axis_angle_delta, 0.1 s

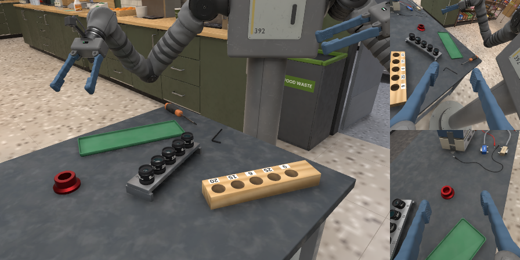R 411 -593 1020, 78 -14 -61, -20 -98 -3, 100. L 350 94 1136, -11 -91 -41, -98 3 19, 64. Camera 1164 -168 1281, -89 -9 -46, -10 100 -1

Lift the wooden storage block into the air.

right position: 5.2 4.3 -0.6; rotation: 0.33 0.72 -0.61 7.3
left position: 0.7 0.3 -0.7; rotation: 0.20 0.96 -0.18 8.5
